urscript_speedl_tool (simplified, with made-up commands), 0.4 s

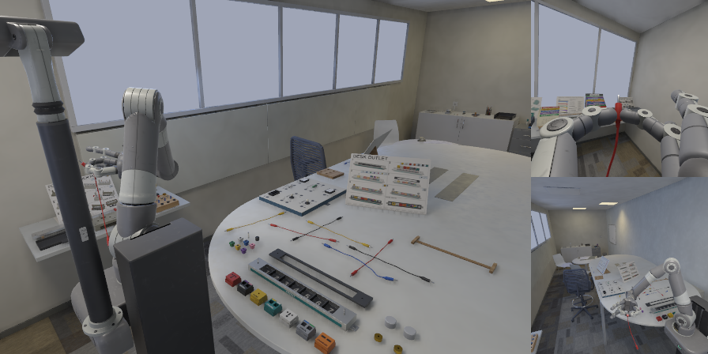R -672 358 1132, -94 -16 -29, -27 -9 96, 4, tips 0 -16 158, 30 94 176, 0 11 161, -30 94 176. Base. Camera 798, -1 35 94, 100 2 0

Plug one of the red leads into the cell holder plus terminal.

speedl(in_tool([0.000, 0.000, 0.000, 0.00, 0.00, 0.00]), a=5)
rq_move(255)
set_thumb([0.000, 0.000, 0.000])
set_index([0.000, 0.000, 0.000])
set_middle([0.000, 0.000, 0.000])
set_ring([0.000, 0.000, 0.000])
set_base([0.046, 0.000, -0.040])
